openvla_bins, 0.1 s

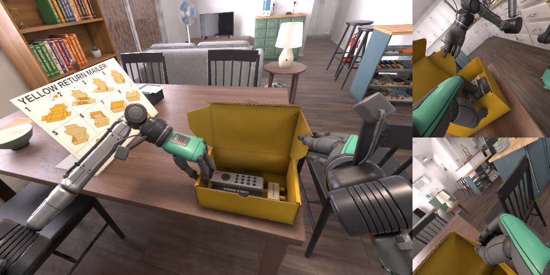R 219 -1 402, -29 -23 93, 95 -15 27, 0, tips 15 39 123, 18 52 125, 4 53 125, -13 55 120, -27 49 109. L -14 107 485, 32 80 52, -90 9 42, 3, tips 14 -39 123, 20 -57 125, 5 -57 125, -10 -43 56, -22 -41 51. Base. Head 18 22. Camera 1187, -8 -80 -60

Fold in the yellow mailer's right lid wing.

127 128 128 128 128 128 1 127 121 131 129 132 130 128 130 129 128 128 128 128 128 128 128 128 128 128 128 128 0 128 128 128 128 128 128 128 128 128 128 128 128 128 128 128 128 128 128 128 128
